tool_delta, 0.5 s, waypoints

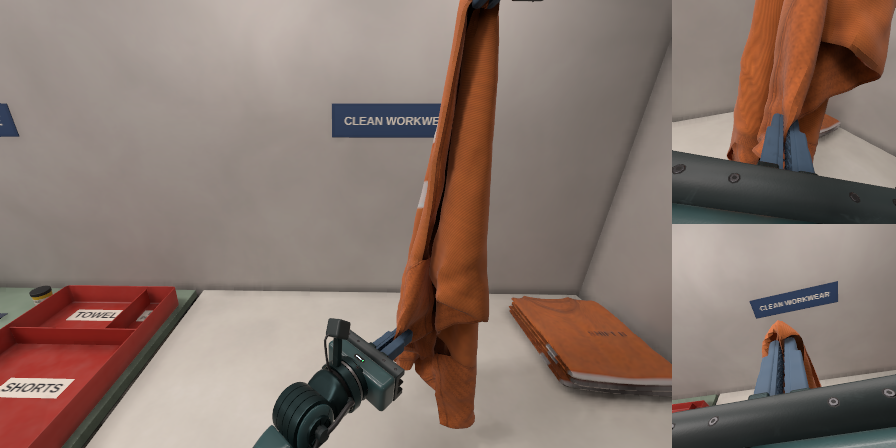R 178 -120 424, -2 18 98, 100 0 2, 4. L 113 363 399, 74 0 67, 67 1 -74, 4. Base. Head 3 22. Camera 1466, 0 37 93, 100 0 0

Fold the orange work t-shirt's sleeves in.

R498503500501500500498 L506493494500498503499 B500500500
